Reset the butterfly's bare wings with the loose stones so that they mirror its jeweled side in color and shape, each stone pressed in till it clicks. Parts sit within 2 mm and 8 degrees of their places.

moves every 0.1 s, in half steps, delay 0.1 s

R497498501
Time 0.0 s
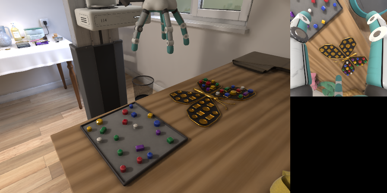C531 R509532390500600500580500560158t500410647i585472647m553573647r447573647l415472647e465404455

Ri502499499l498499499
Ri510497495l490497495
Ri519494489l481494489
Ri518494489l482494489
Ri516495489l484495489
Ri512496490l488496490
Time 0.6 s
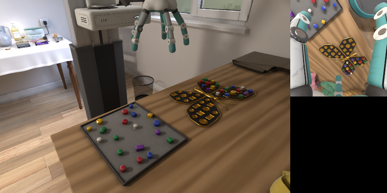C531 R509532390500600500580500560158t500410647i600467639m553573647r447573647l400467639e465404455

hold
Ri505499496l495499496
hold
R485500494500506500500t500504500i501500500m498497500r502497500l499500500
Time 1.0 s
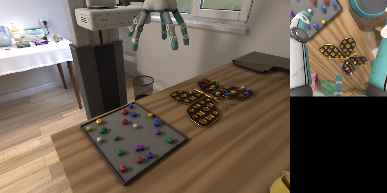C531 R509532390500600500580500560158t500410647i612464629m553573647r447573647l388464629e465404455

R469504482500518500500t500507500m496494500r504494500
R453508468500528500500t500510500m494492500r506492500
R442510459498532499500t500511500m494491500r506491500
R434512456498534499500t500509500m494491500r506491500
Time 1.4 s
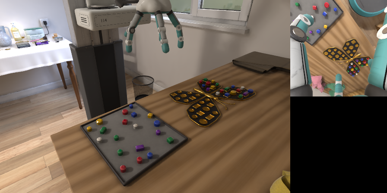C531 R504533387500600500587500550150t500417647i613464629m549567647r451567647l387464629e464404453

R433510455500536500500t500507500m494491500r506491500
R433510455500538500500t500505500m494493500r506493500
R433512455500538500500t500505500m497497500r503497500
R433512455500536500500t500504500m500501500r500501500
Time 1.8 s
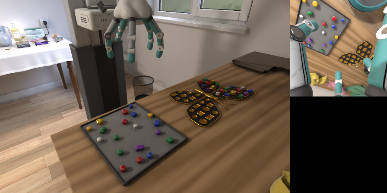C531 R490536376500600500597500525126t500427647i613464629m541557647r459557647l387464629e461406447

R433510455499536502500t500504501i499500501m496494500r504494500l501500501
R435510458499536502500t500497500i500499500m500499500r500499500l500499500
R443510461497536501500t500500499m499499500r501498500
R453508468498532499500t500502499m499498500r501498500
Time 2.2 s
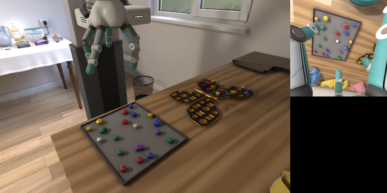C531 R476539367500600501600500497118t500431648i612464630m539553647r461553647l388464630e457409440

R464504478500526500500t500515500i498501502m493490500r507490500l502501502
R477502488499516502500t500501500i501500499m500500499r500501500l499500499
R491500496499506502500t500499500i501500499l499500499
Rm504506500
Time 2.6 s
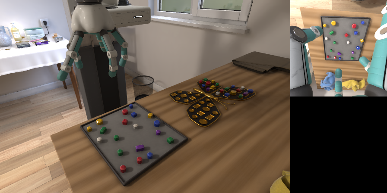C531 R468540361500600500598500478105t500439647i611464631m535548647r465548647l389464631e455410436

hold
Rt500499500
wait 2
R499496502
hold
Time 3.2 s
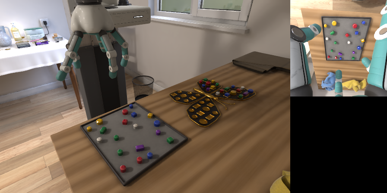C531 R468540361500600500597500478118t500433647i611464631m539554647r461554647l389464631e455410436

hold
R499500502t500501500
R502512496500502500500t500505500m498498500r501498500
R504524491t500508500m496495500r503495500
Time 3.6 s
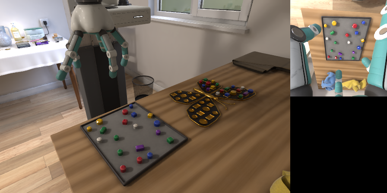C531 R468541361500600500597500477118t500433647i611464631m539554647r461554647l389464631e455410436

R507534484500502500500t500511500m494492500r505492500
R509540480498502499500m494491500r506491500
R510544478498502499500t500506500m493491500r507491500
R511544481500504500500t500504500m493490500r507491500
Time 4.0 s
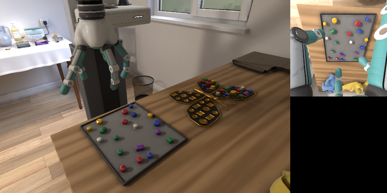C531 R470549357500600500597500476098t500444647i611464631m534546647r466546647l389464631e457415430

R512544479t500506500m493490500r507491500
R510544478498502499500t500509500m493490500r507490500
R510544478498502499500t500511500m493490500r507490500
R512544479t500511500m493490500r507490500
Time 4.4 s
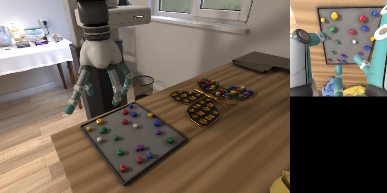C531 R473559352500600500597500474074t500452647i611464631m526535647r474536647l389464631e459421422

R511544481500504500500t500511500m493490500r507490500
R511542481t500511500m493490500r507490500
R511540481t500511499m493490499r507490499
R507536484498502499500t500511499m496495499r504495499
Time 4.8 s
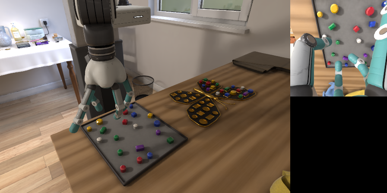C531 R475569347500600500596500472047t500466647i611464631m518524647r482524647l389464631e461429415

R506526487t500501499m499498499
R504518491500502500500t500507497i500500499m496494497r505494497l500500499
Rt500500501i502500498m499499500r501499500l498500498
Rt500502501m499499501r501499501
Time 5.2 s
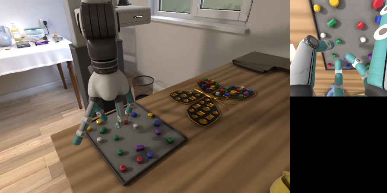C531 R477574344500600500596500470032t500474645i610464632m514518645r487519646l390464632e462435410

R499498502t500501502
Rt500502499m499499499r501498499l497499497
R499504502t500513494i501500499m493490494r507490494l499500499
R499528502t500502500i503499497m500500501r499500500l497499497
R499552502t500505498i502499498m497496498r503496498l498499498
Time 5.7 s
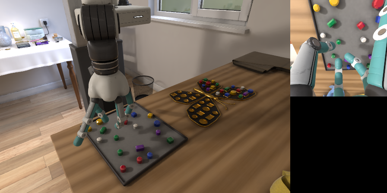C531 R477575344500600500596500471026t500477645i610465632m512517645r488516645l390465632e463436410

R499558502t500507497i499500500m496494497r504494497l501500500
R499548502t500497502i504498496m503503501r498503502l496499496
R499532502i504499496l496499496
R499518502i504499497m505507504l493497493
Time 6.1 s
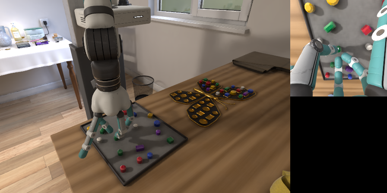C531 R477586344500600500596500471013t500485643i607465634m509511643r491511643l393465635e464443405

R499510502i504499496
R499506502l496499496
R500504500l496499496
R499504502r499501500
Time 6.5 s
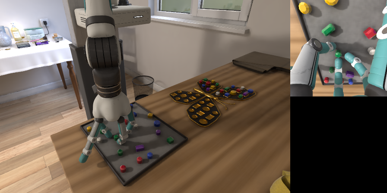C531 R477590344500600500596500471029t500477647i611464630m513518647r487518647l390464632e464445404

hold
Rm500501500
Rr499501500
Rm500502500
Rr499501501
R499498502
R499496502t500501501m499500501r500500501l497499497
R499494502t500504500m498497500r502497500
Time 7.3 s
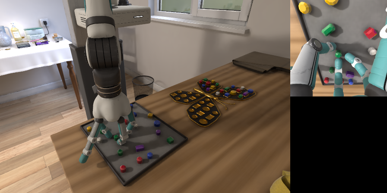C531 R477590344500600500596500471030t500477646i613464629m513519646r487518646l390464632e464446404

Rt500505500m498496500r503496500
Rt500506500m497495500r503496500
Rt500505500r503496500
Rt500505500m497496500r503496500
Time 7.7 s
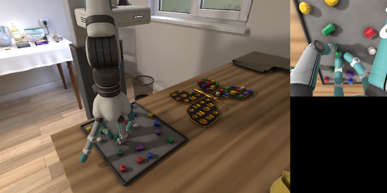C531 R477589344500600500596500471022t500482647i613464629m512516647r489515647l390464632e464445404

Rt500506500m497496500r504496500
Rt500505500m497495500r504495500
Rt500500499m497495500r501499500
Rt500503498m499498499r502497498
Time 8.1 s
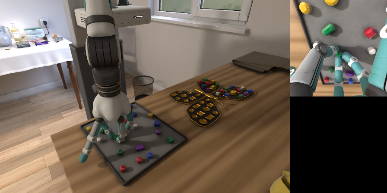C531 R477589344500600500596500471013t500487648i613464629m509512647r491512648l390464632e464445404

Ri498501502l499499499
Ri496501503l499500499
Ri496501504
Ri497501503l500501500
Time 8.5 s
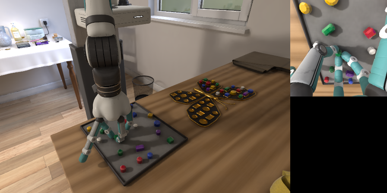C531 R477589344500600500596500471012t500487647i612464630m509511647r492512647l390464632e464445404

Ri498501502r501497499l502500501
Rm498499499l503501502
R499492502
R499484502
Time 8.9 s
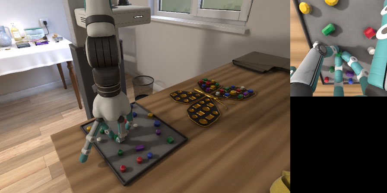C531 R477589344500600500596500471012t500487647i608465633m509512647r491512648l391465633e464445404

R497476501
R503474503
R519472517
R541470536
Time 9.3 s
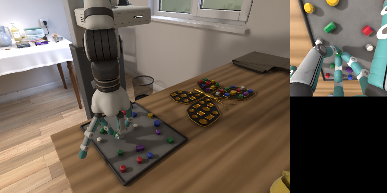C531 R477585344500600500596500471012t500487647i608465633m508512647r491512648l393465633e464442406

R562472554
R577476567
R584486572
R586494573i499500500m500498499r503497498
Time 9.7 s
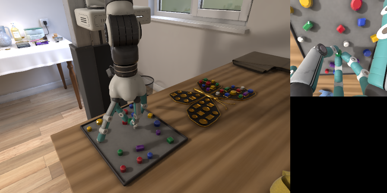C531 R489580355500600500596500471012t500487647i608465633m508512647r491512648l393465633e470435413

R586498573501500498500
R584498572
R583498574
R584498572
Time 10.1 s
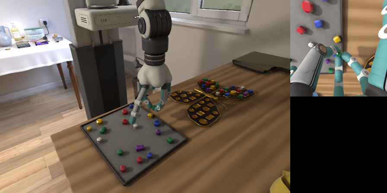C531 R508579370500600500596500470012t500487647i607466634m509512647r492512648l393465633e481431420

R585500570
R582506571
R576514566
R564518557
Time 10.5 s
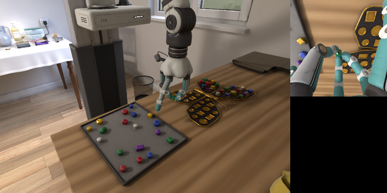C531 R527580386500600500596500470012t500487647i607465634m509512647r492512648l393465633e492431428

R547520543
R531520529
R516510514
hold
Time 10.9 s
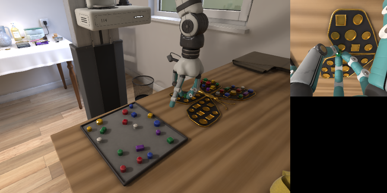C531 R538584396500600500596500470012t500487647i607465634m509512647r492512648l393465633e500434432

R497498501
hold
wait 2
R496498498m498498499r501496498
hold
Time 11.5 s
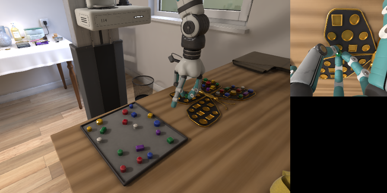C531 R539585396500600500596500470012t500487647i607465634m509512647r492512648l393465633e500435432

hold
hold
R497508501
R497516501
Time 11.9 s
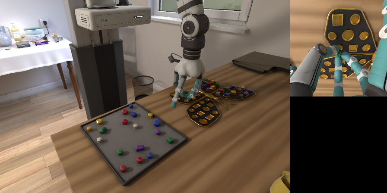C531 R539585396500600500596500470012t500487647i607465634m508512647r491511647l393465633e500435432

R497516501
R497510501
R497508501
R497506501
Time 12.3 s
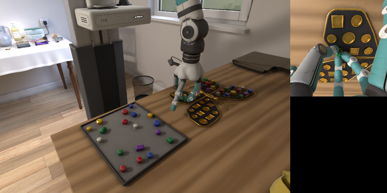C531 R539588396500600500596500470012t500487647i607465634m508512647r491511647l393465633e501437431

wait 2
Rt500502499m499499499r501498499
Rt500501500m500499500r501499500
Rt500499500m500501500r500501500
hold
Rt500499500m501501500r499501500
Rt500499500m501501500
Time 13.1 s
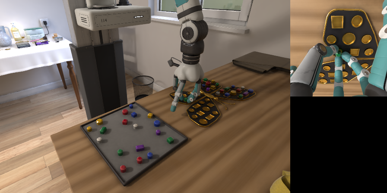C531 R539589396500600500596500470014t500486647i607465634m509513647r491513648l393465633e501438431

Rt500497500m502503500r498502500
Rt500495500m503503500r497503500
Ri502499498m502502499r498502499l498499498
Rt500498499i504499497r499501499l496499497
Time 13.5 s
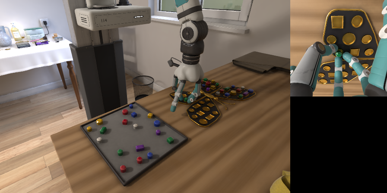C531 R539589396500600500596500470020t500482647i607465633m511515647r489515648l393465633e502438431

R498496499i503499498l496498497
R498484499
R498474499t500502500i503499498m499499500r502499500l498499498
R497476501t500505500m497497500r503496500l499500499
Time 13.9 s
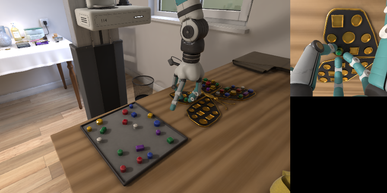C531 R539587396500600500596500470022t500481646i610464631m511515646r489515647l388463630e501437431

R497484503r503496500
Rt500505500m497496500r503496500
Rt500505500m498496500r503496500
R498500499t500505500m498496500r503496500
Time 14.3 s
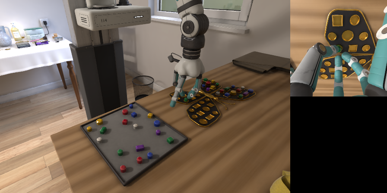C531 R539584396500600500596500470012t500487647i613463629m508512646r492511647l387463629e500434432

Rt500505500m497496500r503495500
R496502500t500505500m497496500r504495500
Rt500505500m496496500r505494502
R497504501m495495502
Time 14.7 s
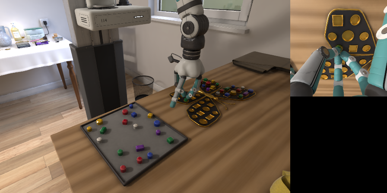C531 R539585396500600500596500470002t500493647i613463629m507508647r494507648l387463629e500435432

R498508499t500502499m495495501r505495499
R497514501t500507496i499500501m494494495r508491495l502501502
R497520503t500505497i497501503m496497494r506494496l505502505
R494524504t500508496i496501503m495496494r507494496
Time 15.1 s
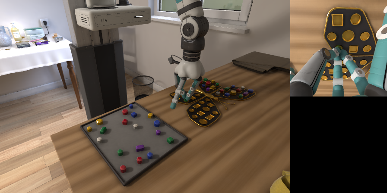C531 R539586396501600500596499470000t500494647i613463629m506505649r495504650l388464630e501436431

R494528504t500507496m495496495
R494528504l501500500
Ri498501502
Ri498501502
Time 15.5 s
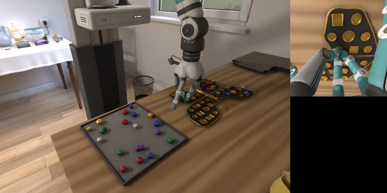C531 R539587396501600499596499470000t500494647i609465632m506506648r495504650l393465634e501436431

hold
R494524504t500505497m496497497r505495497l497499497
R494502504t500502499i501500499m499499499r502498499l498499499
R492478503t500499500m500501500r500501500l499500499
R477462492r499501499
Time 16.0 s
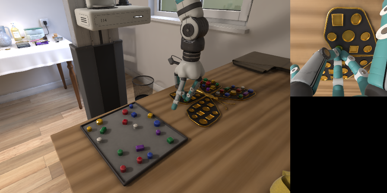C531 R539586396500600500596499470000t500494647i607465634m507507647r494504651l396466637e501436431

R461452480t500497500i502499498m500502500r497505499l497499497
R438454466t500495499i503499497m501504499r497507497l494498495
R423460457t500492499i504498497m503507499r496509498l494498495
R413474450500498500500t500490500m505508499r495510497l495498496
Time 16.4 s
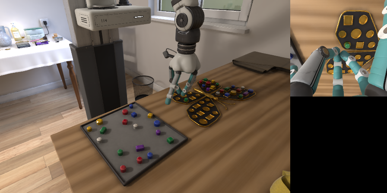C531 R531578392500600500596500470004t500491647i609465632m508508648r493505649l393465634e493429432

R410486447i502499498m504506500r496508499
R410496447m502503500
R410498447
R407498448l499500499
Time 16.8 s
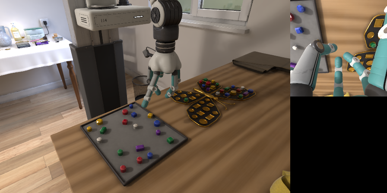C531 R512574381501600500596499471022t500481647i612464630m512515647r489515647l388464630e482426427

R408498446
R410500447499498502500
R409500449l498499498
R409500449
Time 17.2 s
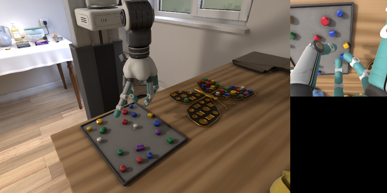C531 R493574369501600500596499472023t500481647i612463629m512515646r489516647l389464631e472426421

R412498448
R418498453l499500499
R426498459
R444500469
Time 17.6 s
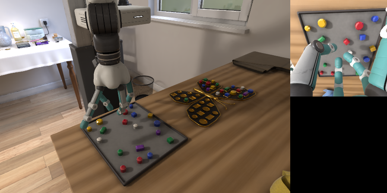C531 R474574358501600500596500472023t500481647i612463629m512515646r489516647l387463629e461429415

R460498478
R479498488l498499498
hold
hold
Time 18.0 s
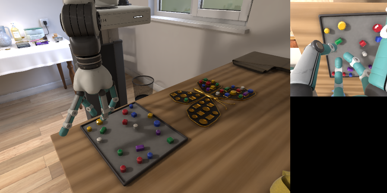C531 R465574352500600500596500472023t500481647i612463629m512515646r489516647l389464631e456430413

Rl499500499
hold
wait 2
R501498503
hold
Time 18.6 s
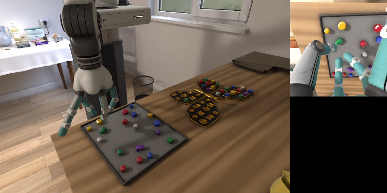C531 R465574352500600500596500472023t500481647i612463629m512515646r489516647l387464629e457430413

hold
hold
R499530502
R499558502
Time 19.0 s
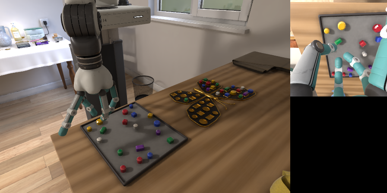C531 R465575352500600500596500472023t500481647i612463629m512515646r489516647l387463629e457430413

R500562500500498500500
R500548500
R501532503
R499518502
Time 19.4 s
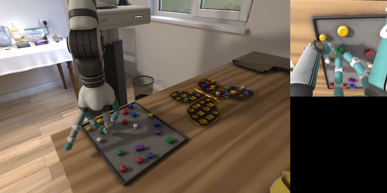C531 R465588352500600500596500473023t500481647i612463629m512515646r489516647l387464629e457438407

R499508502
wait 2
Rt500502500m499499500r501498500
Rt500505500m497496500r503496500
Rt500505500r503496500
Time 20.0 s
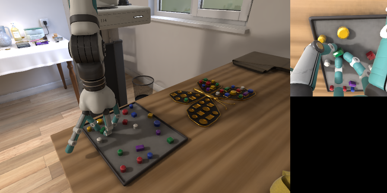C531 R465589352500600500596500473021t500482647i612463629m511515647r489515647l387464629e458440406

Rt500505500m497496500r503495500
Rt500505500m497496500r503495500
Rt500502499m499499499r501499499
Rt500502498i498501502m499499498r501498498l502500502
